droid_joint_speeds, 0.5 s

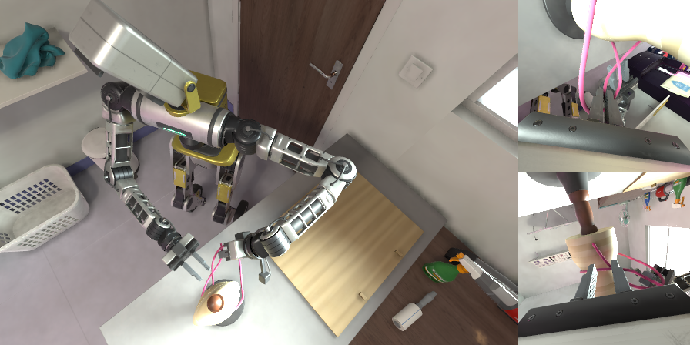R joints 37 3 -62 86 -114 10 -31, 451 223 981, 36 93 3, -93 37 0, 27. L joints 80 89 -76 119 -61 63 56, 386 270 1035, 24 -60 -76, 45 -63 63, 5. Torso joints 420. Base. Camera 489 351 1827, -45 -8 -89, -32 94 8

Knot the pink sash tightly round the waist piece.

[0.13, -0.24, -0.07, -0.35, 0.02, -0.14, 0.00, 0.76, 0.00, 0.00, 0.00, 0.00, 0.00, 0.00, 0.01, 1.00, 0.000, 0.000, 0.000, 0.000]
